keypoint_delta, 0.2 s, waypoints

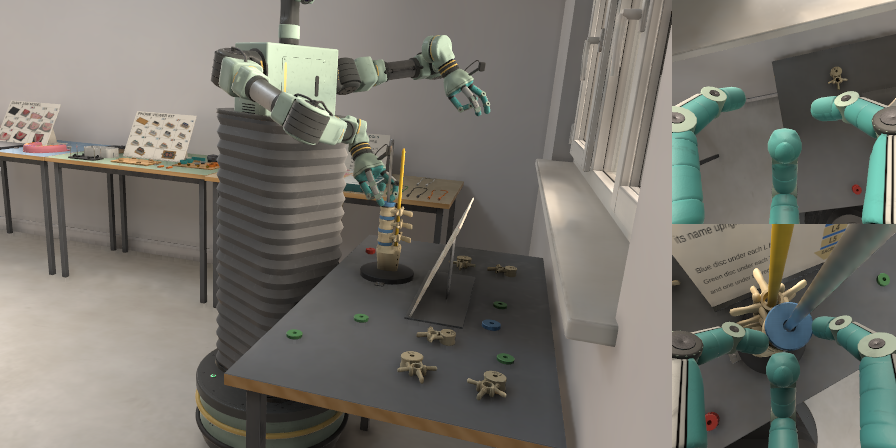R 146 325 1503, 39 77 -51, -90 20 -37, 37, tips 0 -23 134, 30 18 148, 18 -11 95. L 436 86 1752, 56 81 -20, -6 -20 -98, 50, tips 0 34 139, 39 -23 147, 18 11 95. Base. Camera 523, 1 25 97, 100 -5 0

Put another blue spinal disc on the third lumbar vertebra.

R500501500487503495514497506t500501499i497497499m500500500 L500500500500501504499499495t500500500i501500500m500500500 B500500500
